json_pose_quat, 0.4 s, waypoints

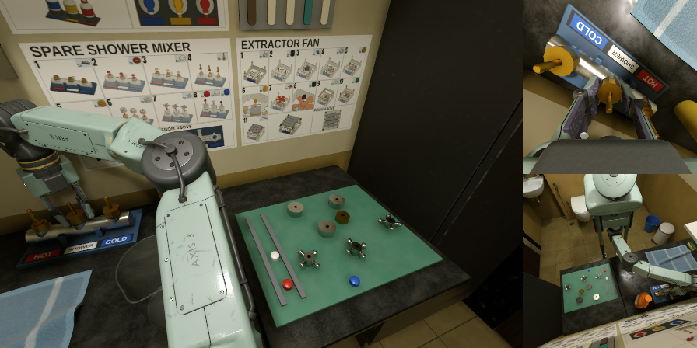R 750 337 84, 0 0 -100, -63 78 0, 36. Base. Head -13 34. Camera 242 -20 489, 80 -19 -56, -23 -97 0
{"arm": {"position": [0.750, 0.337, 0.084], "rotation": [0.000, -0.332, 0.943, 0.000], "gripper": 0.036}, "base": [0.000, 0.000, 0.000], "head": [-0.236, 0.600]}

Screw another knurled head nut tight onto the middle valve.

{"arm": {"position": [0.751, 0.336, 0.084], "rotation": [0.000, -0.202, 0.979, 0.000], "gripper": 0.025}, "head": [-0.233, 0.600]}
